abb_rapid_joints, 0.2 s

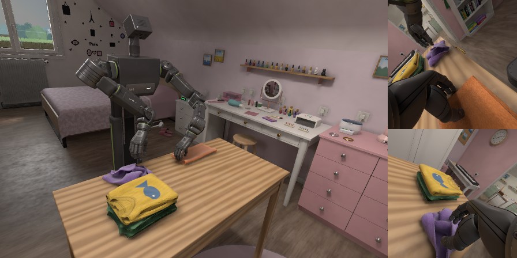R joints 99 29 -134 109 52 -81 150, 508 -204 892, 12 -2 -99, 57 -82 8, 36, tips 12 15 104, 17 63 105, 4 63 106, -11 64 102, -23 66 92. L joints 55 22 -72 71 85 -59 -53, 524 23 824, 0 5 -100, 0 100 5, 40, tips 13 -13 104, 18 -65 105, 3 -66 105, -10 -66 102, -23 -68 92. Torso joints 764. Base. Camera 1271 -615 1387, -67 64 -37, 66 74 8
T_ROB_R: MoveAbsJ [99.4,28.9,-134.2,109.5,52.1,-81.1,150.2], vmax, fine, tool0;
T_ROB_R: g_MoveTo 35.5;
T_ROB_R: Set_thumb [12.5,15.2,104.4];
T_ROB_R: Set_index [17.4,63.2,105.0];
T_ROB_R: Set_middle [3.6,63.4,105.5];
T_ROB_R: Set_ring [-10.8,63.8,101.9];
T_ROB_R: Set_little [-22.8,65.6,91.9];
T_ROB_L: MoveAbsJ [54.6,22.0,-71.8,71.0,84.9,-59.4,-53.1], vmax, fine, tool0;
T_ROB_L: g_MoveTo 39.9;
T_ROB_L: Set_thumb [12.8,-12.8,104.2];
T_ROB_L: Set_index [17.7,-65.0,104.8];
T_ROB_L: Set_middle [3.1,-65.7,104.9];
T_ROB_L: Set_ring [-10.5,-65.8,102.2];
T_ROB_L: Set_little [-23.0,-67.8,91.8];
Set_torso [763.7];
Set_base [0.0,0.0,0.0];

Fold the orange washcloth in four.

T_ROB_R: g_MoveTo 36.0;
T_ROB_R: Set_thumb [12.4,15.3,104.4];
T_ROB_R: Set_index [17.9,64.0,105.1];
T_ROB_R: Set_middle [3.6,62.9,105.6];
T_ROB_R: Set_ring [-11.0,64.0,102.6];
T_ROB_R: Set_little [-22.7,65.8,91.9];
T_ROB_L: MoveAbsJ [54.6,21.8,-71.9,70.6,84.8,-59.6,-53.3], vmax, fine, tool0;
T_ROB_L: g_MoveTo 40.1;
T_ROB_L: Set_thumb [13.0,-12.6,104.2];
T_ROB_L: Set_index [17.7,-64.8,105.0];
T_ROB_L: Set_middle [3.1,-65.8,104.9];
T_ROB_L: Set_ring [-10.4,-65.9,102.2];
T_ROB_L: Set_little [-23.0,-68.0,91.8];
